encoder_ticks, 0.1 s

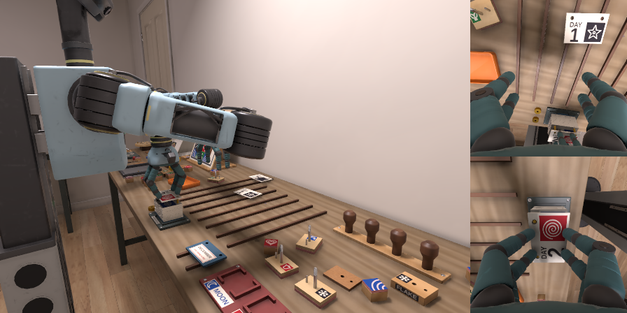R joints 73 22 -88 138 -105 99 115, 226 -26 90, 0 0 -100, -100 0 0, 38, tips 19 -26 131, 19 27 131, -19 27 131, -19 -27 131. L joints 87 29 -87 106 -92 92 -3, 424 58 125, 0 0 -100, 18 -98 0, 94, tips 18 55 131, 19 -56 131, -19 -55 131, -19 55 131. Torso joints 711. Base. Camera 7 -795 357, 50 84 -22, 85 -52 -4
2879,2297,1043,3618,859,3169,3352,38,19,-26,131,19,27,131,-19,27,131,-19,-27,131,3039,2383,1054,3255,996,3095,2012,94,18,55,131,19,-56,131,-19,-55,131,-19,55,131,711,0,0,2048

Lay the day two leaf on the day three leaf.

2873,2301,1030,3617,843,3162,3348,23,19,-20,129,19,17,129,-19,17,129,-19,-17,129,3039,2383,1054,3255,996,3095,2012,95,18,55,131,19,-56,131,-19,-56,131,-19,56,131,711,0,0,2048
